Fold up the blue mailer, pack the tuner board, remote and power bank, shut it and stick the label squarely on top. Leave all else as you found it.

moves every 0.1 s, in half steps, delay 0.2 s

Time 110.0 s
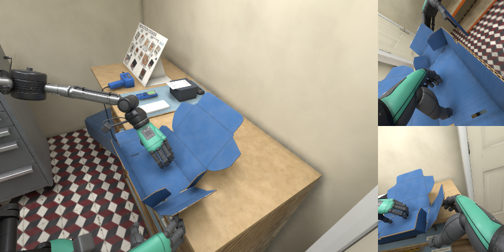C538 R486624310501558581597479514086t515496624i521597625m504597625r487598622l472598606e392623225 L479638372524596516441501581070t515496624i521411625m504411626r488410622l472408608e373584397

R486486548472518477500e477508553
R486490545472518477500e477508553
R490492546472516480500e484506551
R505496551474510478500e514506540 Lt506497501
R521498553474502478500e548506524
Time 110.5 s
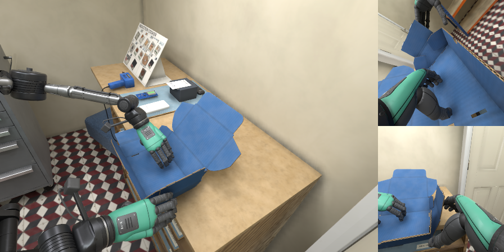C538 R483621321525573564593463506086t515496624i521597625m504597625r487598622l472598606e386625238 L479638372524596515441502581070t515495624i521411626m504411626r488410622l472408608e373584397

R532502552471492484500e583506506
R536500548470486489500t501501500e605500495
R525504536471478494500e609492478
R511506527472474500500t501503501i501501501e594486477
R503506521472474503500t501503501 Lt506498501
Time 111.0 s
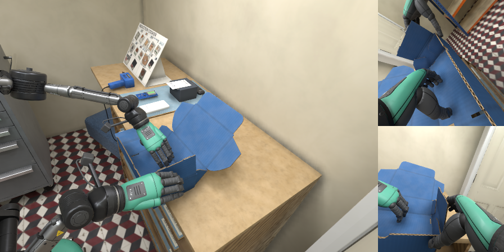C538 R489620332532582547586454522088t514494624i521597625m504597625r487598622l472598606e406625240 L479638372524596515441502581070t515495624i521411626m504411626r488410622l472408608e373584397

R502508520471478504500t501504501 Li501501500
R502508517479484503500t501504501
Rt500505501i501500500m500499500r500495500l500497501 Lt506497500
R502508507t500509501i501498500m500498500 Li501500500
hold
